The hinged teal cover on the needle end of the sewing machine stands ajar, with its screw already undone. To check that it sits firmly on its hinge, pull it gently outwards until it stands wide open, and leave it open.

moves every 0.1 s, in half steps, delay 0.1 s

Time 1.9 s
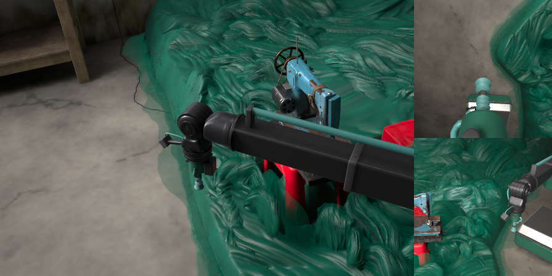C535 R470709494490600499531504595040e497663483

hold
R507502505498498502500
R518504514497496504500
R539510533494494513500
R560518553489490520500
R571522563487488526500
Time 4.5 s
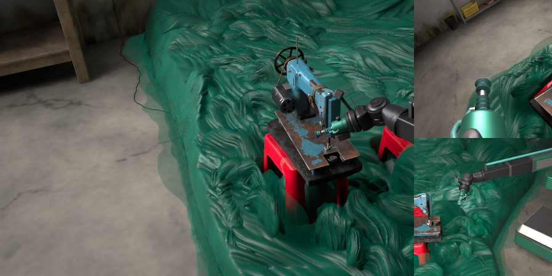C535 R557736573407535515519508598040e612715543

R565522566521524519500
R563520564520524515500
R561520564520526513500
R559520565520528513500
R555520563520530511500
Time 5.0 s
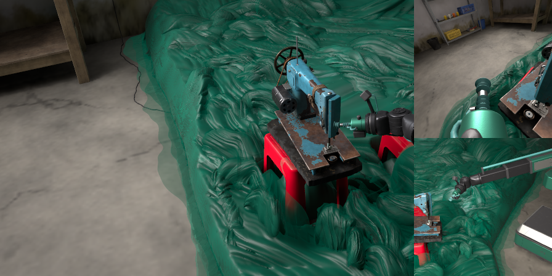C535 R574742590410516541540495591040e625728548

R551518562521532507500
R546516560521532505500
R540516557519534504500
R532514554516534502500
R520508546514532498500
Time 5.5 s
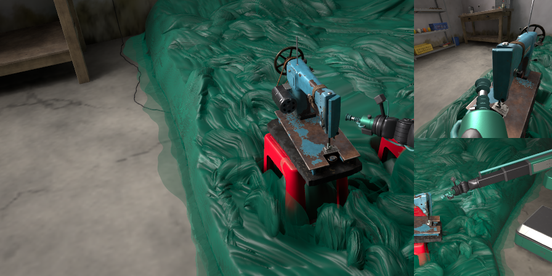C535 R585746606426502567566483573040e628738551

R509506537512530496500
R501504526507522495500
R498502514503514496500
R497500506502508498500
hold
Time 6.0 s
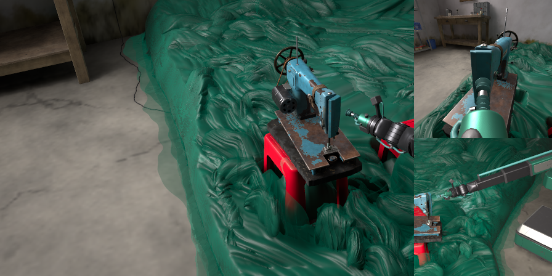C535 R586747612439500579577476560040e623740552

hold
R500500500
R493500511
R485500522500500500460
R480500531
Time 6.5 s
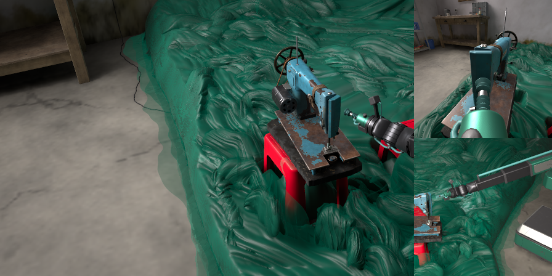C535 R585748614439500579577476559040e622740554

R480500531
R483500526
R486500518
R491500511500500502500
R495500507
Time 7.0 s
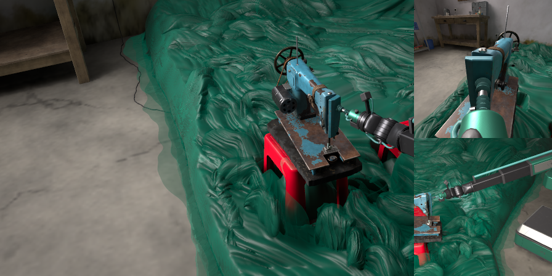C535 R581748620439500579577476559000e618741560

hold
R498500502
hold
hold
R500500502500496500500
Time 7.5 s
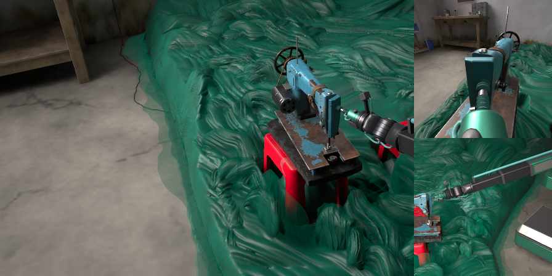C535 R580748621439500579577477559000e618741560

R502500502500492500500
R504498501500484500500
R506498501500478500500
R506498501500472500500
R508498501500468500500
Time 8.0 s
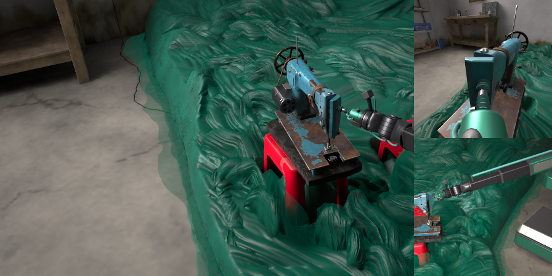C535 R581748621427500569567477571000e623741565

R508498501500466500500
R508498501500464500500
R508498501500464500500
R508498503500466500500
R508498503500466500500
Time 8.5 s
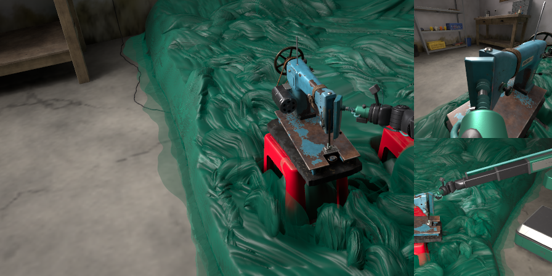C535 R583748621409500542541477588000e633741577

R508498503502466500500
R508498503502466500500
R507498505500466500500
R507498505500464500500
R507498505500466500500
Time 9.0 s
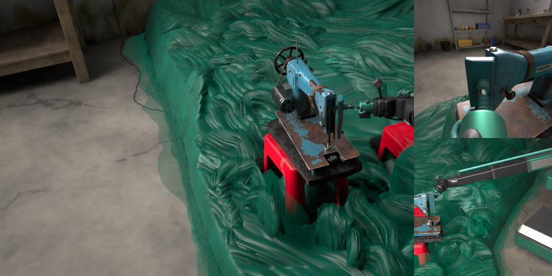C535 R585748621401500512512477597000e638741592

R507500505500466500500
R507500505500466500500
R507500507500466500500
R507498507500466500500
R505500505500470500500
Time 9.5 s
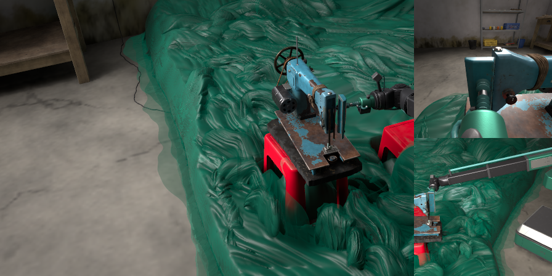C535 R586748623402500481481477595000e638742608

R503500506500478500500
R503500504500486500500
R503500504500490500500
hold
hold
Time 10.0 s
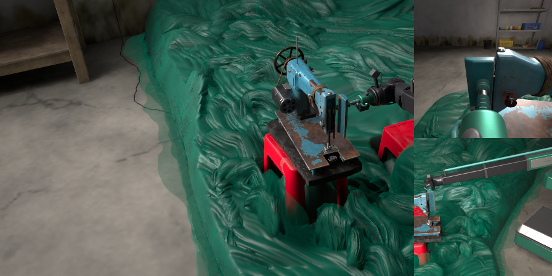C535 R587748623405500468469477592000e637742615

R500500500500500500530
hold
hold
hold
hold
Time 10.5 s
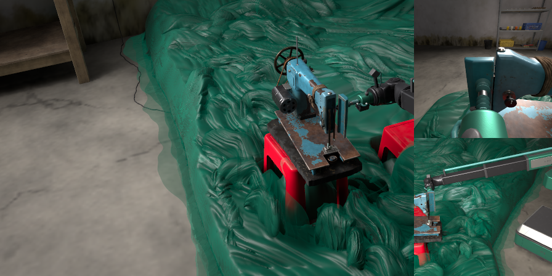C535 R587748624405500468468477592040e637742615

R500498500
R502498500
R506500501502504498500
R511500505501506494500
R521498507500512486500
R530496510501516478500
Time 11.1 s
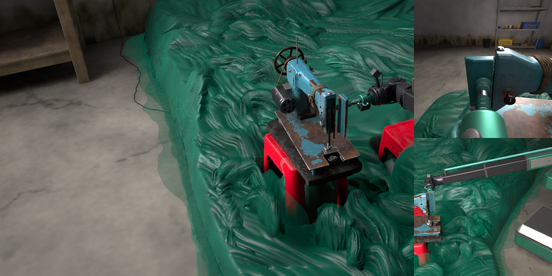C535 R589748624404503471471477593040e640740614

R534490510503520475500
R532488510502522473500
R532486510502522471500
R532482512500522470500
R530478510500522472500
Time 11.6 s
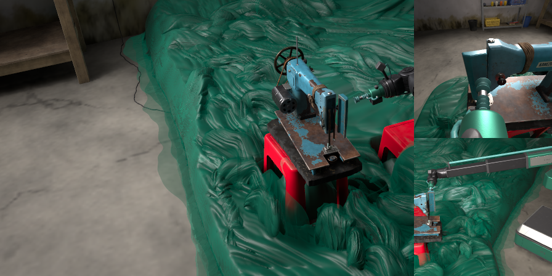C535 R597745627404527489483481597040e647726607

R525474509502522471500
R521470507502522471500
R519468506502522471500
R517466506502520473500
R513466504501518476500
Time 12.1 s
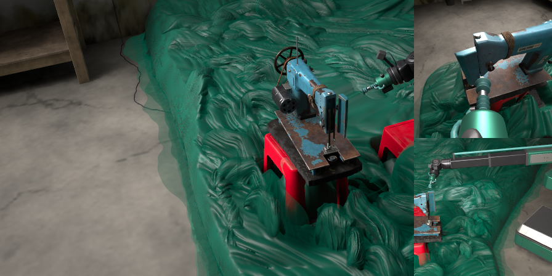C535 R603738629414550508498482598040e648709600

R508474503502514482500
R504484501501508490500
R502494502499504496500
hold
hold
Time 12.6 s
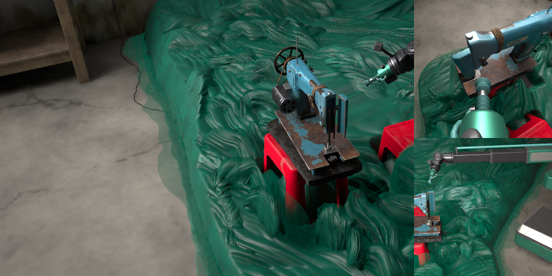C535 R605733630421560515505482598040e647702598

hold
hold
hold
hold
hold
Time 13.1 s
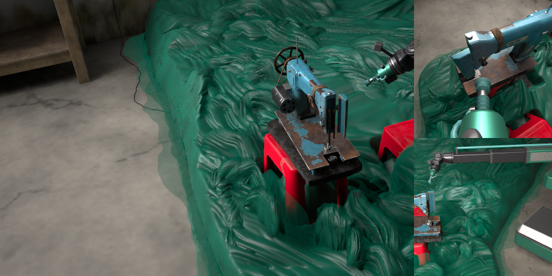C535 R605733630421560515505482598040e647702598

hold
hold
hold
hold
hold
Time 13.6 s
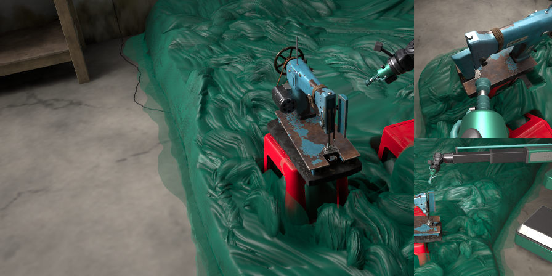C535 R605733630421560515505482598040e647702598

done
